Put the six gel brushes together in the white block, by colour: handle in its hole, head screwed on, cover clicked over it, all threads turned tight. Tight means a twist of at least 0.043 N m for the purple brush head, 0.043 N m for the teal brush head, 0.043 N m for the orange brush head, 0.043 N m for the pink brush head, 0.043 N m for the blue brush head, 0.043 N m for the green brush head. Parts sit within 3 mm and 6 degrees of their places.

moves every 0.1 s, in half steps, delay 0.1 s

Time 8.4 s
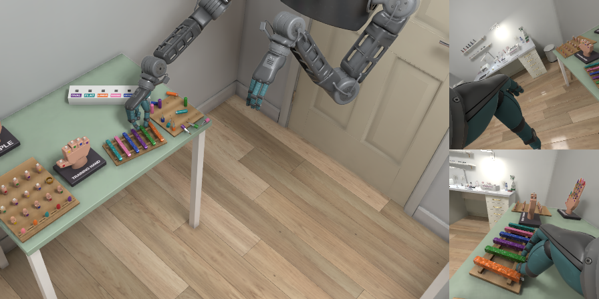C550 R445884595520588457418490443008t515530625i515563626m506544575r490540566e510818698 L544798558500600500553500585096t515512623i521394624m504394625r487393622e617817589

Rt500506500i501494500
Rt500502500
R500498500t500502499i500497499m500500499r500500499
R501486498m500500498
R502472496r500500498
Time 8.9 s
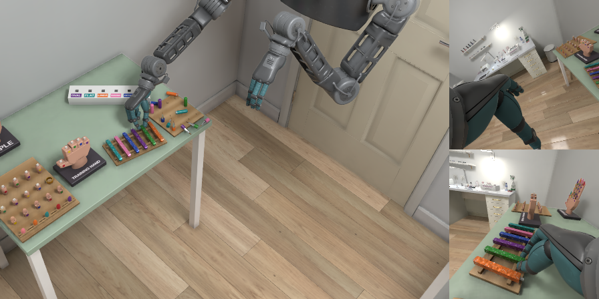C550 R445883595520588457418490443002t515534625i516558626m506544574r490540566e510818698 L544798558500600500553500585096t515512623i521394624m504394625r487393622e617817589

R503454493
R507442490
R511434485
R513432480
R516436474
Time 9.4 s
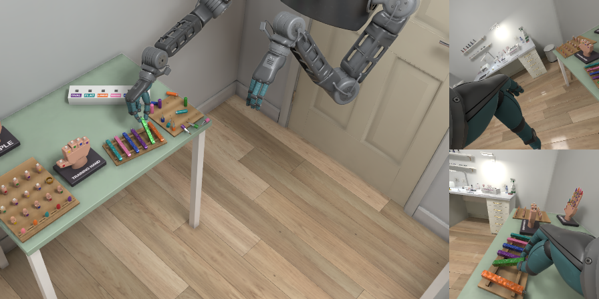C550 R447870593519588457418490443002t515534625i516558626m506544573r490540564e511818700 L544798558500600500553500585096t515512623i521394624m504394625r487393622e617817589

R517442472
R517450477
R512456483
R507466490
R503476493
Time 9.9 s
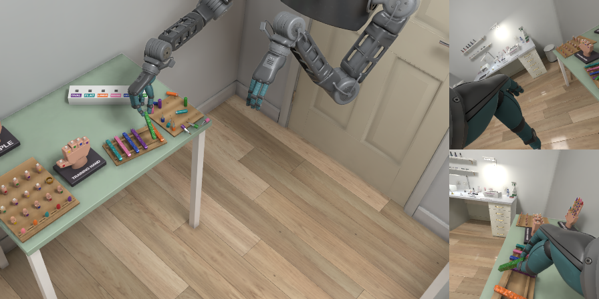C550 R451856587520588457418490443002t515534625i516558626m506544573r490540564e511819699 L544798558500600500553500585096t515512623i521394624m504394625r487393622e617817589

hold
R501496498
hold
hold
R498494525508508506500t501507498i501495498m500500499
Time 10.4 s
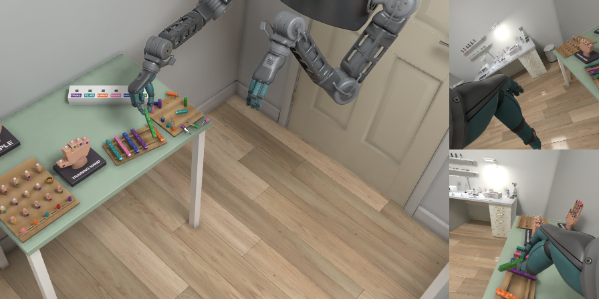C550 R451854587520588457418490443002t515534625i516558626m506544573r490540564e511819699 L544798558500600500553500585096t515512623i521394624m504394625r487393622e617817589

R493490551519516511500t501511497i502490497m500500497r500501498
R491490570527520514500t501514495i502487495r500500497
R491492575528522515500m500500497r500500497
R490492578531522514500m500500497r500500497
R490496578532522512500t502513496m500500497r500500497
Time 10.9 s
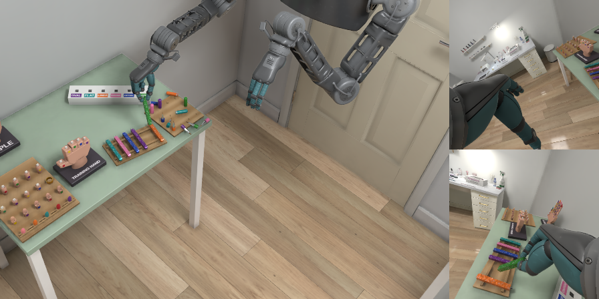C550 R449852602504596472412491454000t515535624i516557625m506544569r490540561e515819704 L544798558500600500553500585096t515512623i521394624m504394625r487393622e617817589

R488498578533524510500m500500497
R488500578533524510500m500500497r500501497
R488500578534522508500
R488502578534522506500m500500497
R487502575533522506500r500501499
